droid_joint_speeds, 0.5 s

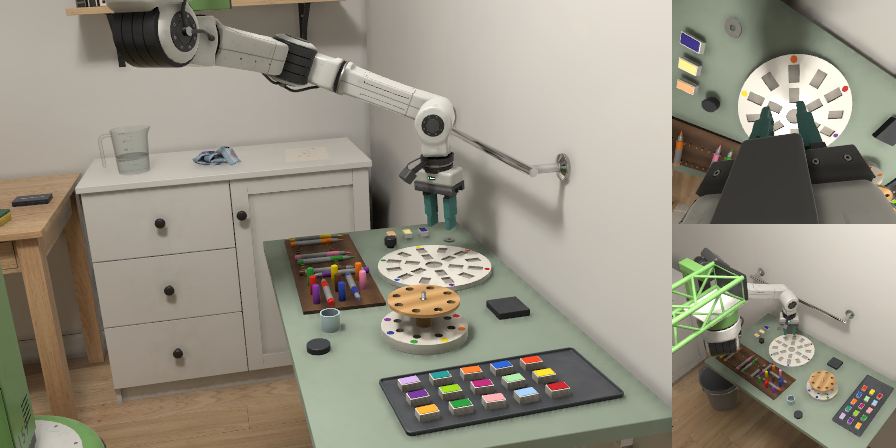R joints -52 79 109 72 -79 -66 -62, 870 134 855, 9 6 -99, 61 -79 0, 35. Torso joints 487. Base. Camera 402 -1222 1334, 16 93 -32, 98 -19 -5

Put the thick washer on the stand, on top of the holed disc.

[-0.20, -0.16, 0.02, -0.37, 0.20, 0.77, 1.15, 0.63, 0.002, 0.000, 0.000, 0.000]
